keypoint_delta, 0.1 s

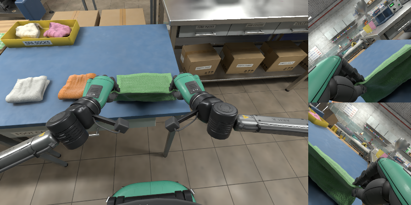R 74 381 315, -16 85 49, -27 -52 81, 0, tips 16 38 125, 23 52 126, 4 47 125, -12 46 121, -28 49 109. L -128 378 303, 8 85 52, -12 53 -84, 0, tips 16 -41 124, 22 -52 126, 2 -47 124, -12 -47 122, -28 -49 109. Base. Head -5 47. Camera 1264, 1 82 57, 100 -1 0

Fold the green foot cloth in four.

R495484528507511474506515476t504542477i495475487m502489493l500501500 L500484527497511474498515476t505462478i497526487m503509495r500499500l500499500 B500500500
